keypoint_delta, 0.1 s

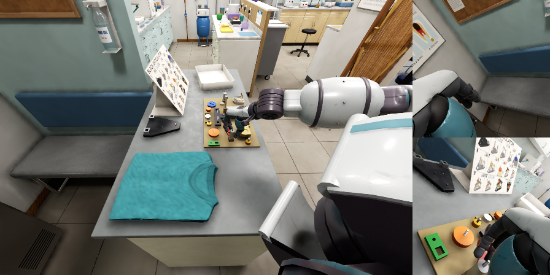R 122 501 535, -3 100 6, -53 -7 84, 30, tips 22 33 153, 33 83 154, 9 84 155. L -562 101 207, 0 100 0, 73 1 -68, 119, tips 22 14 152, 30 -130 154, 6 -130 154. Base. Head -47 45. Camera 568, 0 71 70, 100 0 0

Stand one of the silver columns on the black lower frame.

R500500500497500504502501497t500502500i500499500m500498500 L500500500 B500500500
